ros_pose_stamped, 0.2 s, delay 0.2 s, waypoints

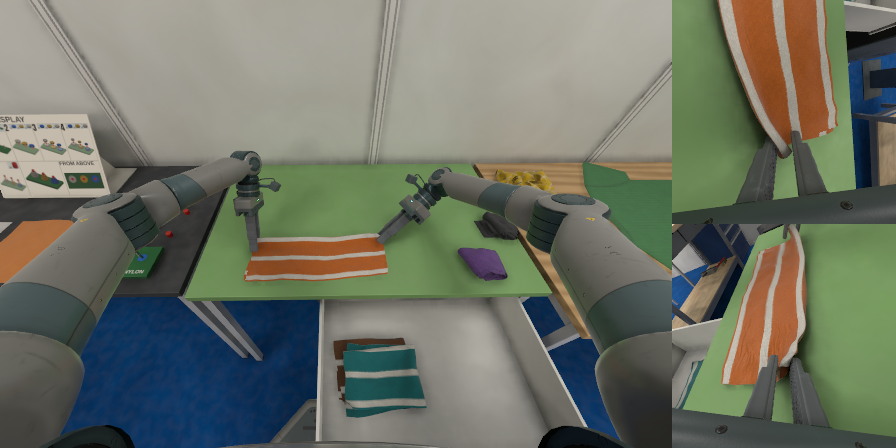R 647 -146 826, -34 70 -62, 88 1 -47, 17. L 615 260 824, -50 0 -87, -87 -1 50, 20. Base. Head 0 48. Camera 136 0 1467, 67 0 -75, 0 -100 0
right_pose: {position: {x: 0.6469, y: -0.1461, z: 0.8258}, orientation: {x: -0.695, y: -0.573, z: -0.101, w: 0.422}}
right_gripper: {position: 0.0172}
left_pose: {position: {x: 0.6150, y: 0.2601, z: 0.8240}, orientation: {x: 0.688, y: -0.679, z: -0.181, w: 0.182}}
left_gripper: {position: 0.0198}
base: {forward: 0.0000, left: 0.0000, turn_left: 0.000}
head: {pan: 0.001, tilt: 0.838}

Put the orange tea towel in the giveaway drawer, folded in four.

right_pose: {position: {x: 0.6442, y: -0.1463, z: 0.8286}, orientation: {x: -0.695, y: -0.573, z: -0.100, w: 0.422}}
right_gripper: {position: 0.0262}
left_pose: {position: {x: 0.6113, y: 0.2601, z: 0.8270}, orientation: {x: 0.689, y: -0.679, z: -0.178, w: 0.180}}
left_gripper: {position: 0.0298}
base: {forward: -0.0002, left: -0.0002, turn_left: 0.000}
head: {pan: 0.004, tilt: 0.837}
